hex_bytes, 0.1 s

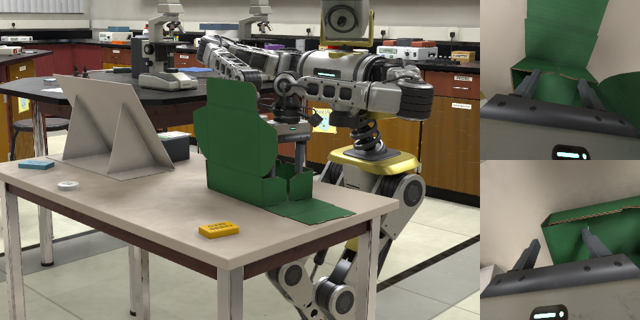R 24 383 1750, 0 100 0, 63 0 -78, 82. L 112 370 1549, -1 100 -2, -82 -2 -57, 75. Base. Camera 454, 0 22 98, 100 -1 0

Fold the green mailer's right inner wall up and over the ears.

7BE7D78AC80080080041C8008008008008008004D9800800800
